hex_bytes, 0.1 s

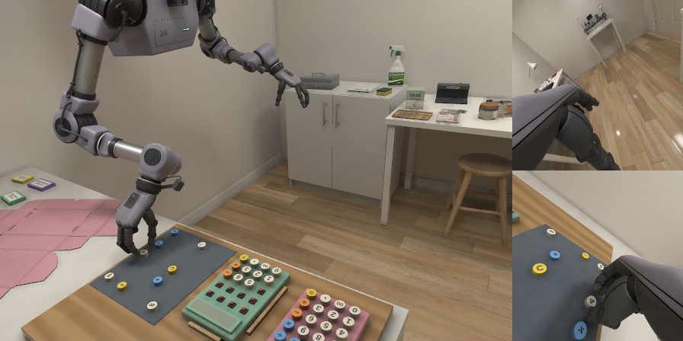R -328 535 754, 0 100 -1, -65 0 -76, 28, tips 15 25 124, 22 68 125, 5 69 125, -11 40 66, -27 38 59. L 112 386 1453, 0 100 0, -92 0 40, 96, tips 15 12 123, 26 -105 124, 5 -106 125, -16 -106 122, -40 -102 103. Base. Camera 588, -3 42 91, 100 8 0

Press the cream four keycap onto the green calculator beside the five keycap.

7FB7FC832800800800B57800800800800800800800800800800800800800800800800800800800800800000800800800800800800800800800800800800800800800800800800
